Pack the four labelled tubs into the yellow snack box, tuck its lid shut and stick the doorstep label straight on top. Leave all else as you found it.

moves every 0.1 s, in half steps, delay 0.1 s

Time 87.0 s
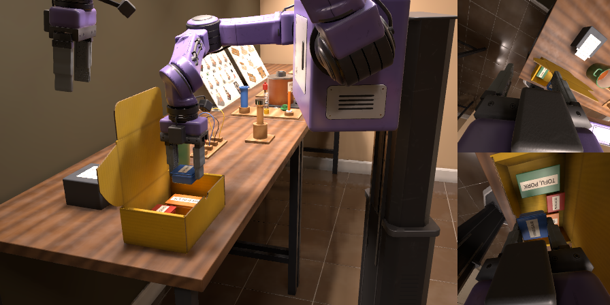C519 R472594489500600500406500533051e481524571 L428535453485599501504500600080e510461418

hold
R502514499
R500530500
R500558500e502534495
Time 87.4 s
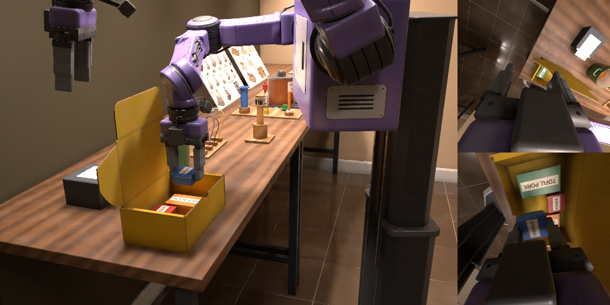C519 R472595489500600500406500533051e481524571 L428535453485599501504500600080e510461418

R500578500e505552491
R500592500e507556491
R500594500e509556490
R501584502e509548490
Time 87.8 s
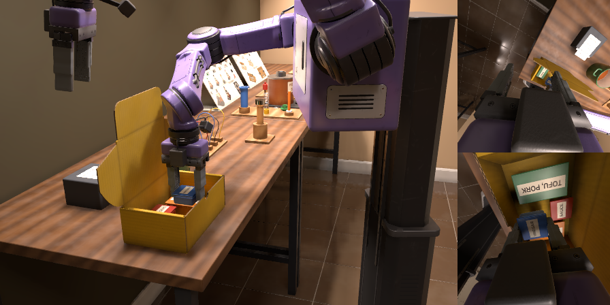C519 R472611489500600500406500533051e482534569 L428535453485599501504500600080e510461418

R502566499e508536493
R501546502e506526493
R502530499e505518496
R500516500e504512499
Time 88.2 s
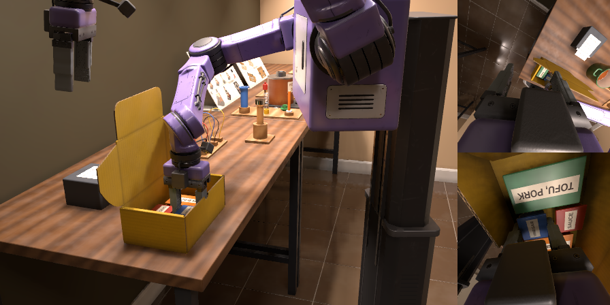C519 R472621489500600500406500533051e483539568 L428535453485599501504500600080e510461418

hold
R500502500
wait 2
R500502500500500500507
hold
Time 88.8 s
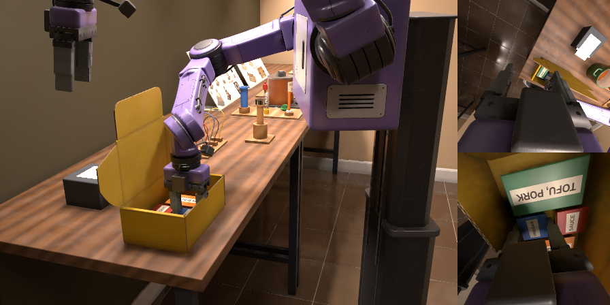C519 R472621488500600500406500533051e483540567 L428535453485599501504500600080e510461418

hold
hold
R500494500
R500486500
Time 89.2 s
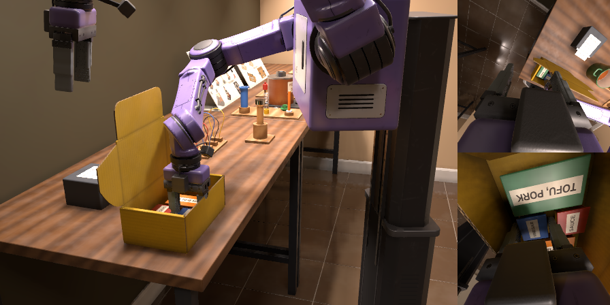C519 R472622488500600500406500533058e483540567 L428535453485599501504500600080e510461418

R500470500
R500452500
R500428500e491460510
R500404500e491448514
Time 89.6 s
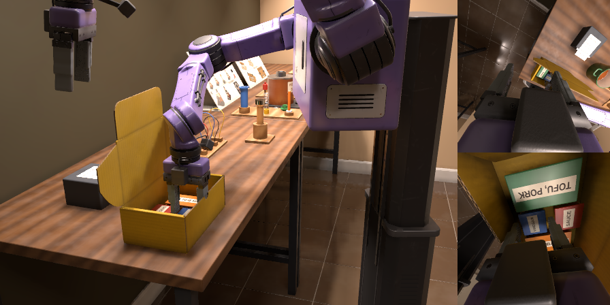C519 R472614488500600500406500533058e482535568 L428535453485599501504500600080e510461418

R501394504496500501497e493444526
R504400511490498502500e499452541
R508414527483496505497e509462572
R513422544474494506500e523476601
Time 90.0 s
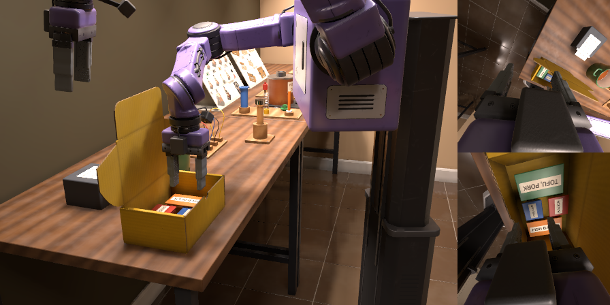C519 R472599489499600496405500533052e482528572 L428535452485599501504500600080e510461418

R515436550474494506497e530488602
R513450542479494506500
R508470527486496503497
R503486512
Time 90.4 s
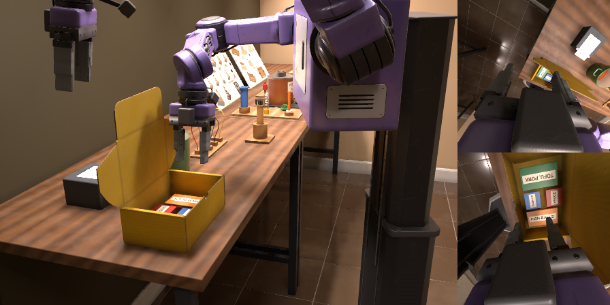C519 R475588497495598482404500529046e486525589 L428535453485599501504500600080e510461418

R501496502500498500497
R500500500
R500500500500500500497
hold
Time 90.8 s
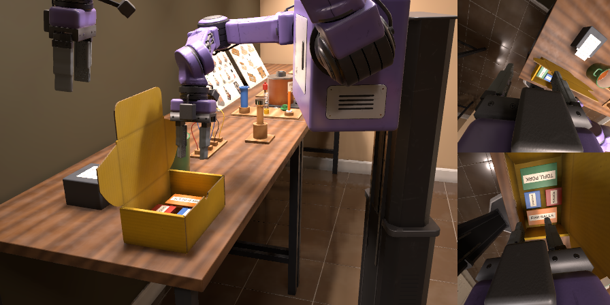C519 R475587498495598481404500528040e487525592 L428535452485599501504500600080e510461418

R501500502500500500497
hold
R500500500500500500497
B499500500
